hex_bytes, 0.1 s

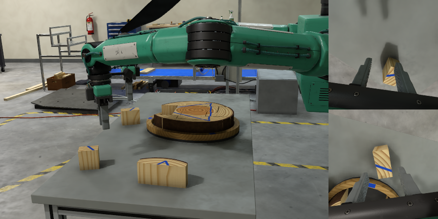R -150 332 1389, -1 100 0, -20 -1 98, 56. L -192 332 1036, 3 100 -4, 32 -4 -95, 44. Camera 441, -1 27 96, 100 3 0

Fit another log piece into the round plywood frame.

8008008008008008007CA74D89980D82180589E9A3
